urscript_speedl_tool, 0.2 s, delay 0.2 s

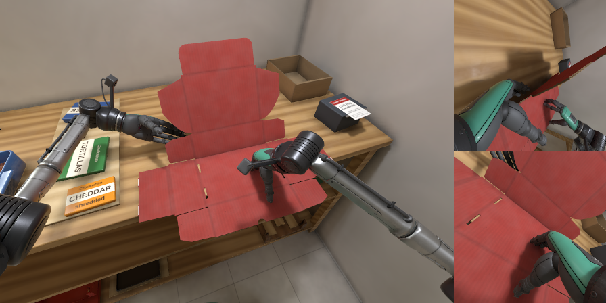R 93 472 325, 1 100 -9, -27 9 96, 96, tips 15 -12 123, 21 103 125, 4 106 126, -12 107 122, -28 104 103. L -161 391 442, 89 0 -46, -35 -65 -67, 96, tips 15 12 123, 21 -106 124, 4 -106 126, -13 -107 122, -28 -104 102. Base. Head 3 43. Camera 1345, 0 73 68, 100 0 0

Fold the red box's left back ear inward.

speedl(in_tool([0.000, 0.000, 0.000, 0.00, 0.00, 0.00]), a=5) # right
rq_move(0) # right
set_thumb([0.000, 0.000, 0.000]) # right
set_index([0.000, 0.000, 0.000]) # right
set_middle([0.000, 0.000, 0.000]) # right
set_ring([0.000, 0.000, 0.000]) # right
set_little([0.000, 0.000, 0.000]) # right
speedl(in_tool([-0.080, 0.052, -0.126, 0.02, -0.60, 0.34]), a=5) # left
rq_move(0) # left
set_thumb([0.000, 0.000, 0.000]) # left
set_index([0.000, 0.000, 0.000]) # left
set_middle([0.000, 0.000, 0.000]) # left
set_ring([0.000, 0.000, 0.000]) # left
set_little([0.000, 0.000, 0.000]) # left
set_base([0.000, 0.000, 0.00])
set_head([0.00, 0.00])
